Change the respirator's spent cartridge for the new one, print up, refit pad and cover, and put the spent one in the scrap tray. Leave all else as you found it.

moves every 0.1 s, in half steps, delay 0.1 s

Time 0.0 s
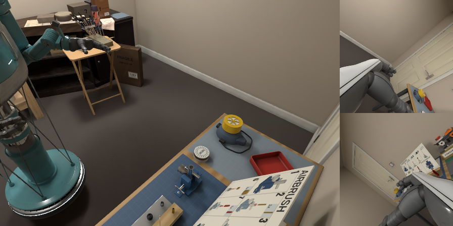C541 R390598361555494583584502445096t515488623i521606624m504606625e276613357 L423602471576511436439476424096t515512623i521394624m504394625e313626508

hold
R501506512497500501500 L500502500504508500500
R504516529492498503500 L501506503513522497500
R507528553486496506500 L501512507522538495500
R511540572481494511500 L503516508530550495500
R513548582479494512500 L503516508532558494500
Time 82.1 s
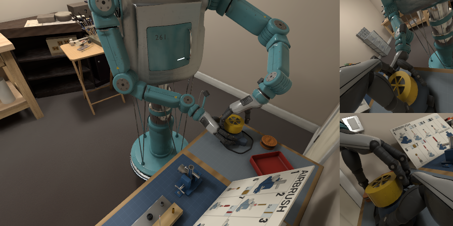C541 R570658404591541502502499400084t516498625i522594626m505599626e458622442 L571645403501600501597499525091t515506624i521400625m504400625e614578471

L499498502497418501500
L496500503499422502500e512514544
L497500501499422502500e496548545
L500500500499420502500e482570540
L503500499498412499500e472574529
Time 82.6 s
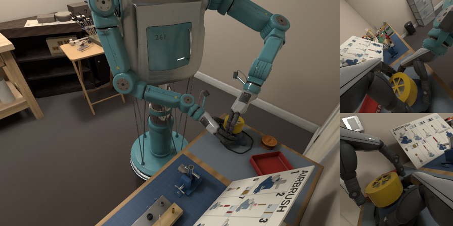C541 R570658404591541502502499400084t516498625i522594626m505599626e458622442 L571644404500600501545499589091t515506624i521400625m504400625e618583486

L504500497499400497500
L503500495498392499500
L502500496498390499500
L501500498501390498500
L500502500501390498500e425542436
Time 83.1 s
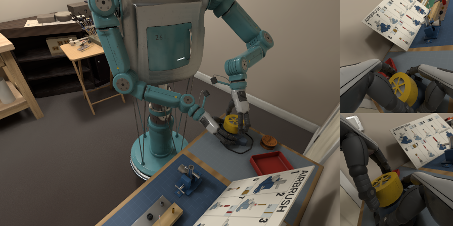C541 R570658404591541502502499400084t516498625i522594626m505599626e458622442 L571644403499600500454499589091t515506624i521400625m504400625e604601482

L497502501501414498500
L498500499502458496500
hold
hold
Lt500496500i500503500m500503500
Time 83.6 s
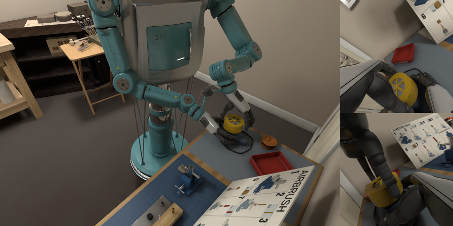C541 R570658404591541502502499400084t516498625i522594626m505599626e458622442 L571644403500600500417500556091t515506624i521400625m504400625e595604475

Lt500491500i500508500m500509500
Lt500487500i500512500m500512500
Lt500495500i500504500m500502500
Lt500492501i500503501m500501500
Lt500482500i500509501m500503500
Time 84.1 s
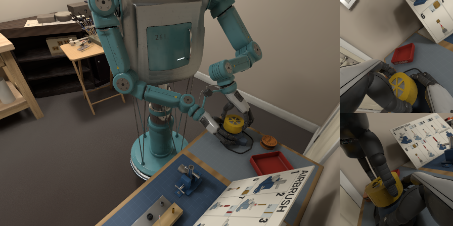C541 R570658404591541502502499400084t516498625i522594626m505599626e458622442 L571644403500600501417500556074t515498624i521409626m504408625e595604474

Lt501470498i499517500m500509499
Lt502469497i499518499
L503500499500508500500t502468496i499520499m501510499
L503502499500546500500t502468496
L503502499499586502500
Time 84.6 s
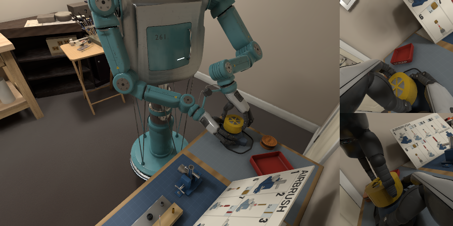C541 R570658404591541502502499400084t516498625i522594626m505599626e458622442 L571644403500600501421500561069t515495625i521411626m504411625e596604475

L502502501499606502500e580446555
L502502501500610500500
Rt497530500i498480501m501487500 L502502501502612501500
L500502500501610503500e549432518
L500502500501600503500
